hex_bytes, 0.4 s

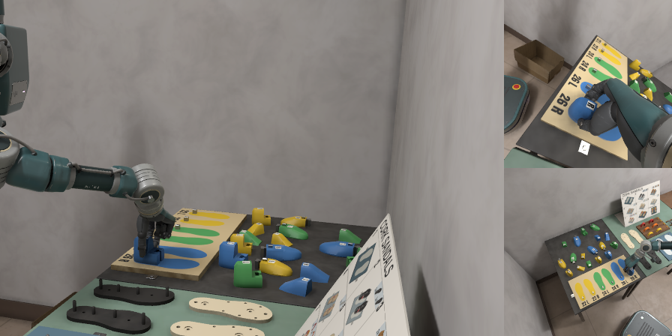R -245 463 1166, -14 99 4, 21 -1 98, 35, tips 15 21 124, 23 71 125, 7 72 126, -10 43 56, -22 42 51. Base. Camera 511, 1 21 98, 100 -4 0

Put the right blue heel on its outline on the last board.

81F80971F80080080090D7EF72382380A87181380288481C800800800800800800800800800
